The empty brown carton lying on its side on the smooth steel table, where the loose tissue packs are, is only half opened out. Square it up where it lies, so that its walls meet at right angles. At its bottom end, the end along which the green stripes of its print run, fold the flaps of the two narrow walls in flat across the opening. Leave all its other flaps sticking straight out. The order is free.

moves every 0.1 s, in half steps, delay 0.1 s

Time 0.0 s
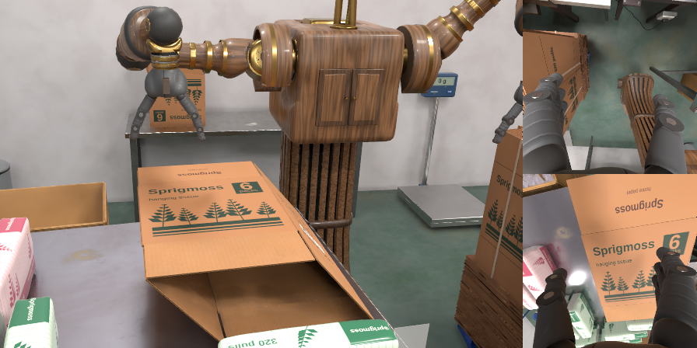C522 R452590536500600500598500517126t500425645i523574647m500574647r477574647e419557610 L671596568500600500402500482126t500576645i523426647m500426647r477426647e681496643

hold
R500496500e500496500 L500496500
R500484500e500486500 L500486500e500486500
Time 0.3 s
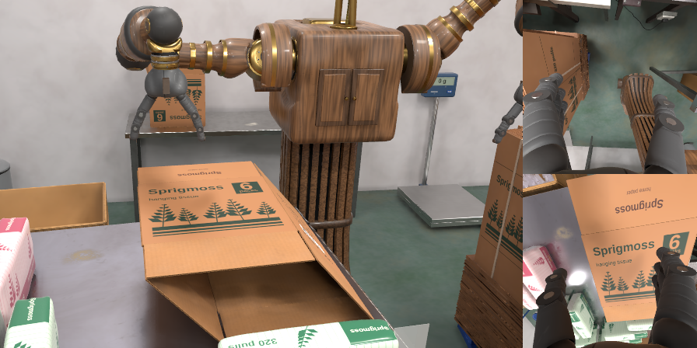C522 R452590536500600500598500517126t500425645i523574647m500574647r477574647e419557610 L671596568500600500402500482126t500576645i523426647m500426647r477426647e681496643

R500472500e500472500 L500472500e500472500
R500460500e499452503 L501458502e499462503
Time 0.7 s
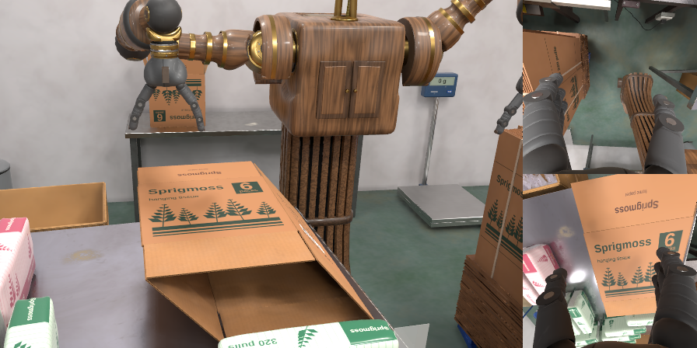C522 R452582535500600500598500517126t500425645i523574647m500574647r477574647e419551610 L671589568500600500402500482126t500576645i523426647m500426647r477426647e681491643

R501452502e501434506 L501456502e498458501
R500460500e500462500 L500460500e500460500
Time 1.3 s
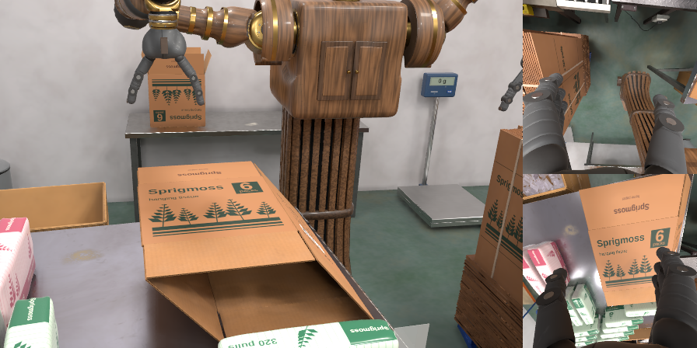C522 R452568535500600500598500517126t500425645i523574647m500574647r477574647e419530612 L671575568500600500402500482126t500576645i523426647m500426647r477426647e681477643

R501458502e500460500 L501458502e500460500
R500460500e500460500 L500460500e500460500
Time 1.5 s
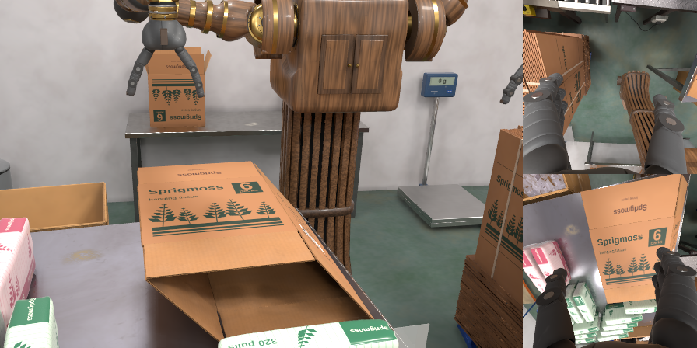C522 R452563536500600500598500517126t500425645i523574647m500574647r477574647e419526612 L671570568500600500402500482126t500576645i523426647m500426647r477426647e681472643

R500464500e498472497 L500464500e502462499
R500474500e497522483 L500472500e506466494
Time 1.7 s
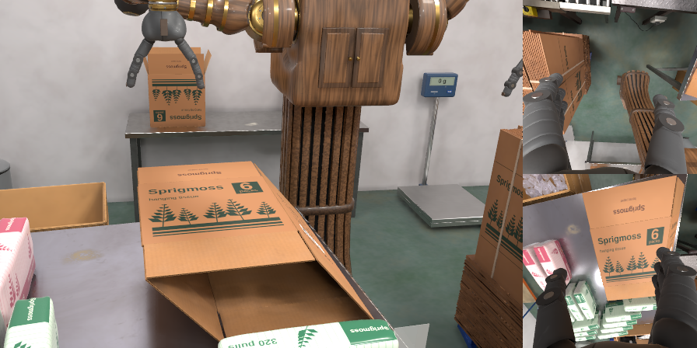C522 R452559536500600500598500517126t500425645i523574647m500574647r477574647e419522612 L671566568500600500402500482126t500576645i523426647m500426647r477426647e681468643

R500486500e498530485 L500486500e504480495
hold
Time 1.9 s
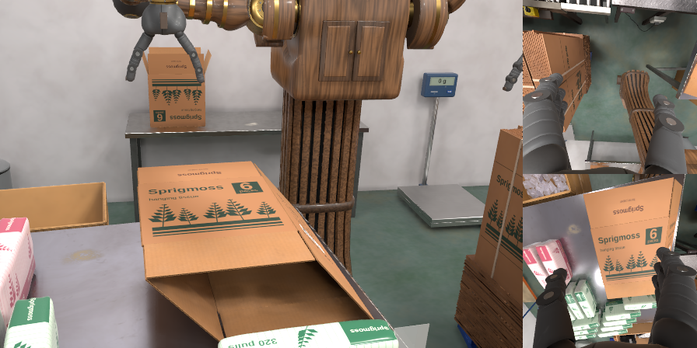C522 R453556536500600500598500518126t500425645i523574647m500574647r477574647e419523611 L671563568500600500402500482126t500576645i523426647m500426647r477426647e681464643

hold
hold
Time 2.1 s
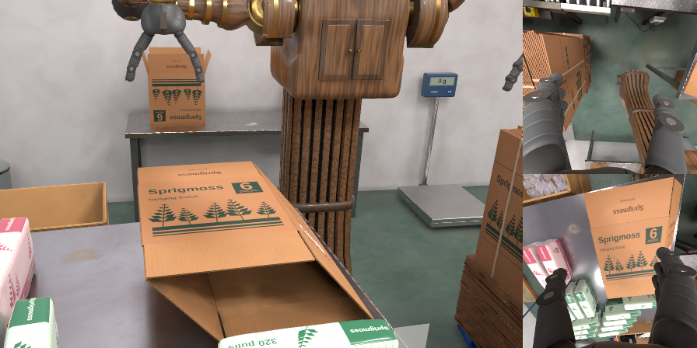C522 R452557535500600500598500517126t500425645i523574647m500574647r477574647e419524610 L671563568500600500402500482126t500576645i523426647m500426647r477426647e682463642

hold
R493506500510508489500e502448515
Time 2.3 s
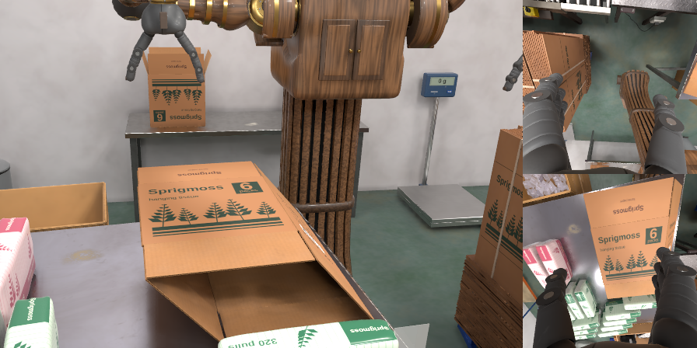C522 R453556536500600500598500517126t500425645i523574647m500574647r477574647e419524610 L671563568500600500402500482126t500576645i523426647m500426647r477426647e681463643

R485514498518516480500
R485518495521520478500
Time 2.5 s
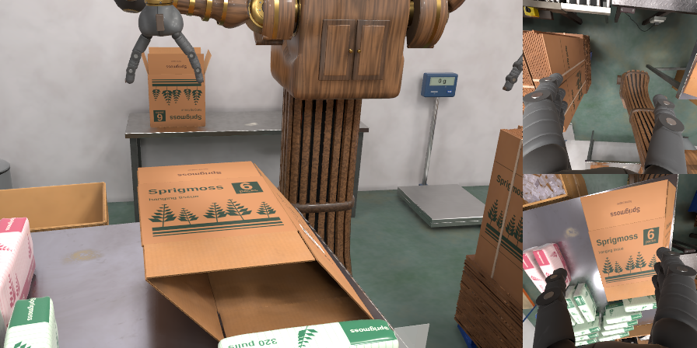C522 R451558536505600505599494513126t500425645i523574647m500574647r477574647e419520611 L671563568500600500402500482126t500576645i523426647m500426647r477426647e681463643

R489520493520520476500
R487522494519520477500
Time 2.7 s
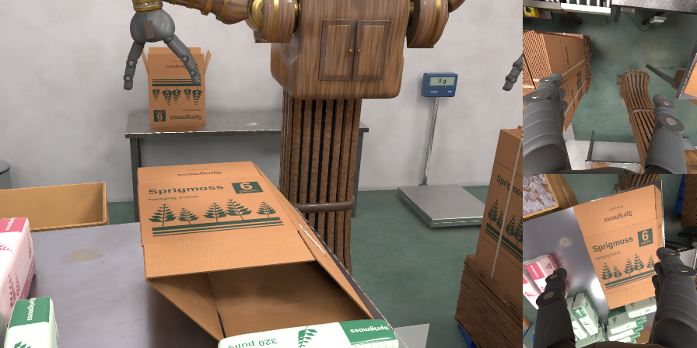C522 R450560535515598512599485505126t500425645i523574647m500574647r477574647e420512611 L671563568500600500402500482126t500576645i523426647m500426647r477426647e681463643

R487526494518518475500
R488528496518518475500
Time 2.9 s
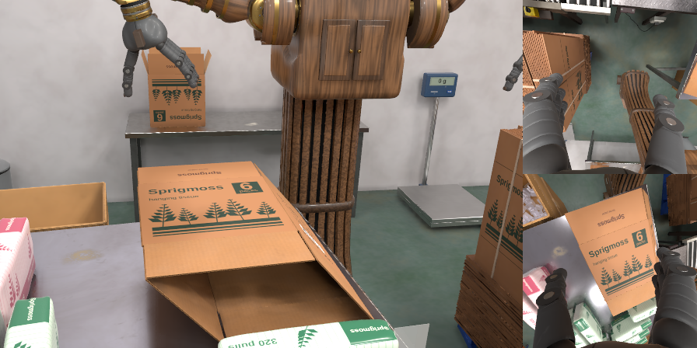C522 R449563535525595518597475496126t500425645i523574647m500574647r477574647e421509610 L671563568500600500402500482126t500576645i523426647m500426647r477426647e681463643

R487530498518520475500
R488532500518520475500
